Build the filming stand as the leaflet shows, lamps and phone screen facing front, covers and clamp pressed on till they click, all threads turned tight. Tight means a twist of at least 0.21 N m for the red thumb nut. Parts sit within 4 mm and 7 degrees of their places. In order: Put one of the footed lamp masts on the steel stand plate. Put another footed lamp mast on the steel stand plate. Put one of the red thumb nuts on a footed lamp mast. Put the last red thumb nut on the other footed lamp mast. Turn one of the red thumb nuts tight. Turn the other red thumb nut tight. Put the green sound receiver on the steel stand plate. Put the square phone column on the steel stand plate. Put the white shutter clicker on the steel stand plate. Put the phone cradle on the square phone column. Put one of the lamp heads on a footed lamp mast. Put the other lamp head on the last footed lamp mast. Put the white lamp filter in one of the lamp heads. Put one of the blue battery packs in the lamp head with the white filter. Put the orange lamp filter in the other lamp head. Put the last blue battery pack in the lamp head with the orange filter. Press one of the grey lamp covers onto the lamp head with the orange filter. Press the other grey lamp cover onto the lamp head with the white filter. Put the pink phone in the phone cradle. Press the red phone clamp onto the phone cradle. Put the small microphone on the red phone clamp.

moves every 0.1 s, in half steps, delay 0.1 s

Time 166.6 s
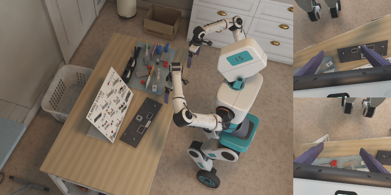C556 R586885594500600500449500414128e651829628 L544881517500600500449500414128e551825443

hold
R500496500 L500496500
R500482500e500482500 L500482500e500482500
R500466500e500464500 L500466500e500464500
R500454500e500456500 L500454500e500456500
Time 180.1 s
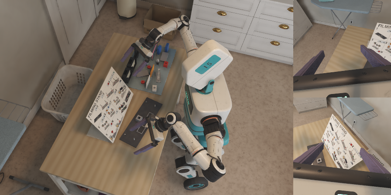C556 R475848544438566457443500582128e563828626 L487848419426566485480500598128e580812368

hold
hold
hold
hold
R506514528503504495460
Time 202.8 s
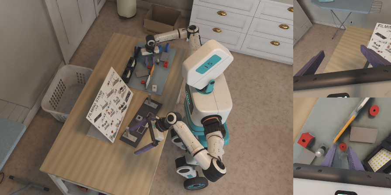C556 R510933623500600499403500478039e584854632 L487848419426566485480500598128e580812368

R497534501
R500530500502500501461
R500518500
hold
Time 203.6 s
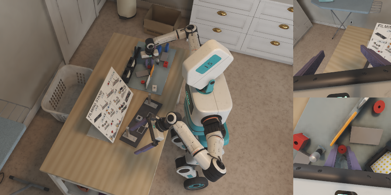C556 R510941623500600500403500478029e582853632 L487848419426566485480500598128e580812368

R500470500
R500440500
R501410498498498499500e512512499
R504390493498496499500
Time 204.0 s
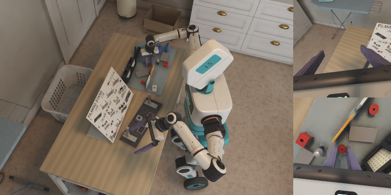C556 R510928623499600500403499477029e585854632 L487848419426566485480500598128e580812368

R518392469501486498500
R535412442501472498500
R550458413501460498500
R557500394499452497500
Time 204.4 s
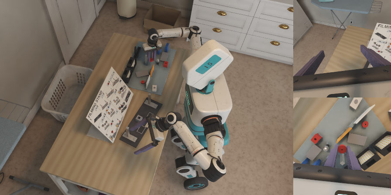C556 R516910611499600501409499459029e588856632 L487848419426566485480500598128e580812368

R558522386499448497500e505506498
R553530383499448497500e493504501
R542530378498446499500e463486502
R529530374496444498500
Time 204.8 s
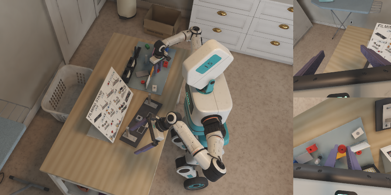C556 R526916586499600502432500427029e585855632 L487848419426566485480500598128e580812368

R514532371496444498500
R499530370496446498500
R489530372498448499500e333444445
R480530372498448499500
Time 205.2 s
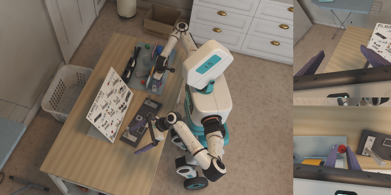C556 R526922558500600501467501406029e554844626 L487848419426566485480500598128e580812368

R476528377496448498500
R477530384496452498500
R484534414497466501500
R492536449497480501500
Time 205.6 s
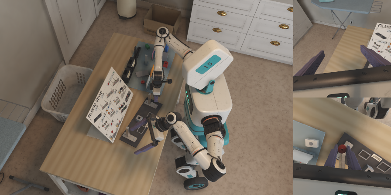C556 R521929535500600501499501400029e526840606 L487848419426566485480500598128e580812368

R495524478
hold
hold
hold
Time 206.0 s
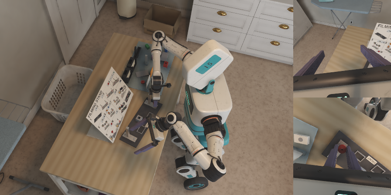C556 R520932532500600500503500400029e524842604 L487848419426566485480500598128e580812368

R500502500
R500504500498500499500
R500506500
R502508501
R502510501
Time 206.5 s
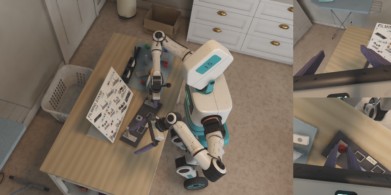C556 R520933532500600499503499400029e524842604 L487848419426566485480500598128e580812368

R500512500e497500496
R500512500e496500494
R500510500e497502496
R500510500
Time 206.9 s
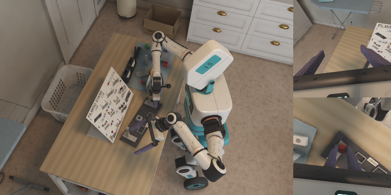C556 R521935532500600499503499400029e524843604 L487848419426566485480500598128e580812368

R500512500
R500512500
R500510500
hold
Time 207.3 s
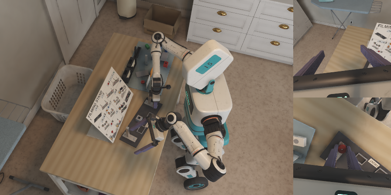C556 R520937532500600499503499400029e523844603 L487848419426566485480500598128e580812368

hold
R500500500
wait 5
R501500498500500500511
hold
hold
hold
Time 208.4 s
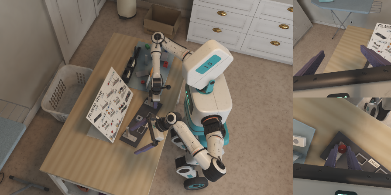C556 R520937532500600500503500400029e523844603 L487848419426566485480500598128e580812368

hold
hold
R499490502
R499470502
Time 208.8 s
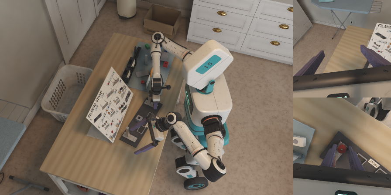C556 R521937532500600499503499400040e524844603 L487848419426566485480500598128e580812368

R502448501
R501426503
R503424526500508500500
R507438563500522500500
